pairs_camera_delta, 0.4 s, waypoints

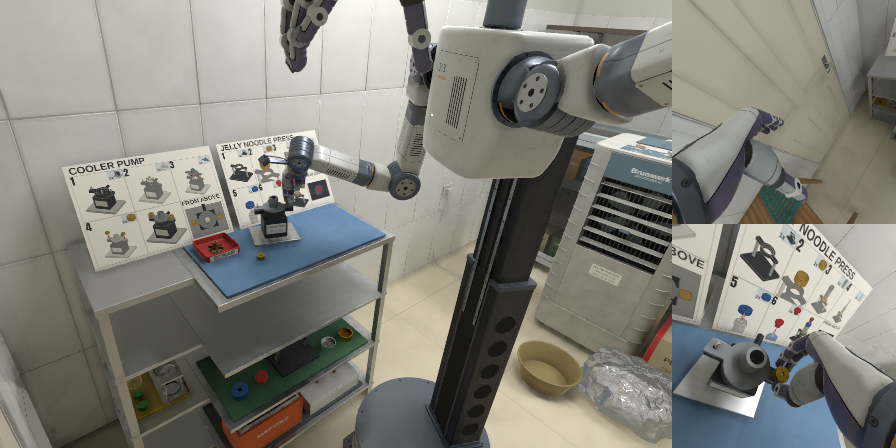R -151 -77 1279, -6 88 47, -26 -47 84, 20, tips 15 29 124, 24 64 125, 6 64 125, -10 43 56, -22 41 51. L 23 -147 347, -6 88 47, 97 -5 22, 96, tips 15 12 123, 21 -106 124, 4 -106 125, -13 -107 122, -28 -104 102. Camera 676, 6 -88 -47

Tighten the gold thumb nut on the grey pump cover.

R: position x=+0 y=+0 z=+1 rotation rx=+1.3 ry=-27.2 rz=-14.6 grip=+5 thumb thumb_x=+0 thumb_y=-2 thumb_z=+0 index index_x=+0 index_y=+3 index_z=+0 middle middle_x=+1 middle_y=+3 middle_z=+0 ring ring_x=+0 ring_y=+0 ring_z=+0 little little_x=+0 little_y=+0 little_z=+0 | L: position x=+0 y=-1 z=+1 rotation rx=-0.1 ry=+0.0 rz=+0.0
